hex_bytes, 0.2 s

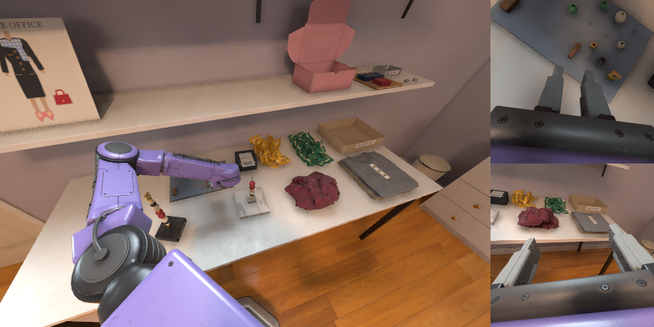R 530 384 -117, 3 12 99, 92 -38 2, 94. L -153 622 500, -45 76 46, 71 0 70, 26. Head 34 45. Camera 1543, 0 71 71, 100 0 0

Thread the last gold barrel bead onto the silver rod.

8008008008008008000008F49109A58D67FC70DB7E800800
